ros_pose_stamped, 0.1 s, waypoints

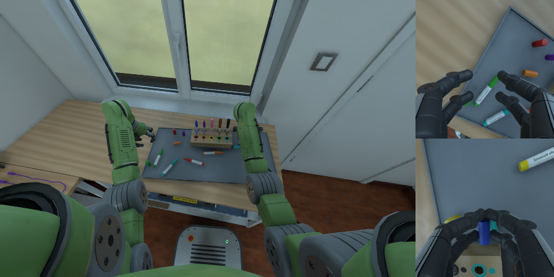R 604 -162 75, 12 -17 -98, -99 7 -14, 0, tips 19 -5 146, 18 7 146, -18 14 146, -18 -16 146. L 524 359 139, 21 0 -98, 49 -87 10, 35, tips 18 25 147, 18 -25 147, -18 -25 147, -18 25 147. Base. Camera 108 5 734, 60 4 -80, 7 -100 0
right_pose: {position: {x: 0.6039, y: -0.1621, z: 0.0750}, orientation: {x: 0.673, y: -0.732, z: 0.107, w: 0.013}}
right_gripper: {position: 0.0000}
right_thumb: {thumb_x: 0.0186, thumb_y: -0.0052, thumb_z: 0.1464}
right_index: {index_x: 0.0184, index_y: 0.0073, index_z: 0.1461}
right_middle: {middle_x: -0.0184, middle_y: 0.0141, middle_z: 0.1465}
right_ring: {ring_x: -0.0184, ring_y: -0.0159, ring_z: 0.1463}
left_pose: {position: {x: 0.5244, y: 0.3592, z: 0.1394}, orientation: {x: 0.961, y: 0.256, z: 0.104, w: 0.027}}
left_gripper: {position: 0.0346}
left_thumb: {thumb_x: 0.0181, thumb_y: 0.0253, thumb_z: 0.1467}
left_index: {index_x: 0.0184, index_y: -0.0253, index_z: 0.1466}
left_middle: {middle_x: -0.0184, middle_y: -0.0249, middle_z: 0.1465}
left_ring: {ring_x: -0.0184, ring_y: 0.0252, ring_z: 0.1469}
base: {forward: 0.0000, left: 0.0000, turn_left: 0.000}

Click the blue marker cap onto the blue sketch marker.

right_pose: {position: {x: 0.6154, y: -0.0960, z: 0.1156}, orientation: {x: 0.750, y: -0.591, z: 0.293, w: 0.040}}
right_gripper: {position: 0.0008}
right_thumb: {thumb_x: 0.0186, thumb_y: -0.0020, thumb_z: 0.1444}
right_index: {index_x: 0.0184, index_y: 0.0032, index_z: 0.1441}
right_middle: {middle_x: -0.0184, middle_y: 0.0077, middle_z: 0.1444}
right_ring: {ring_x: -0.0184, ring_y: -0.0108, ring_z: 0.1444}
left_pose: {position: {x: 0.5245, y: 0.3598, z: 0.1390}, orientation: {x: 0.961, y: 0.256, z: 0.106, w: 0.025}}
left_gripper: {position: 0.0349}
left_thumb: {thumb_x: 0.0181, thumb_y: 0.0254, thumb_z: 0.1467}
left_index: {index_x: 0.0184, index_y: -0.0249, index_z: 0.1466}
left_middle: {middle_x: -0.0184, middle_y: -0.0256, middle_z: 0.1464}
left_ring: {ring_x: -0.0184, ring_y: 0.0248, ring_z: 0.1468}
base: {forward: -0.0006, left: -0.0003, turn_left: 0.000}
